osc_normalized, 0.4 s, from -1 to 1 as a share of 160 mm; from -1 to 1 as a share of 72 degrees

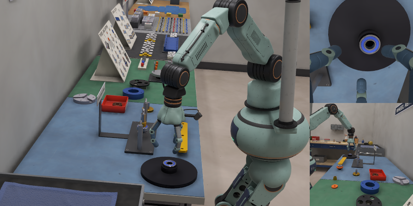R 360 440 964, 1 0 -100, 49 87 0, 71, tips 0 -43 146, 37 22 147, -37 22 146. Base. Camera 353 1841 1648, 4 -93 -36, -100 -7 6

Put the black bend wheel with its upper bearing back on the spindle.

[-0.039, 0.094, -0.158, 0.000, 0.000, 0.000, 0.00, 0.000, 0.000, 0.000, 0.000, 0.000, 0.000, 0.000, 0.000, 0.000, 0.000, 0.000, 0.000]
